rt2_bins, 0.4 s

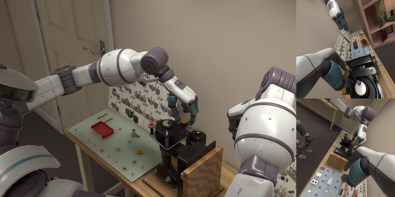R 686 -416 1167, -2 -17 -99, 10 98 -17, 4, tips 22 40 153, 24 76 155, 8 54 93. L 719 -130 1086, 2 -7 -100, -34 94 -7, 17, tips 21 -32 153, 23 -84 155, 9 -56 89. Base. Camera -111 -908 1948, 53 63 -56, 75 -67 -4

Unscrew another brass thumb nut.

0 128 128 128 128 128 128 246 128 128 128 128 128 128 128 128 128 123 129 129 128 128 96 218 128 128 128 128 128 128 128 129 131 128 128 128
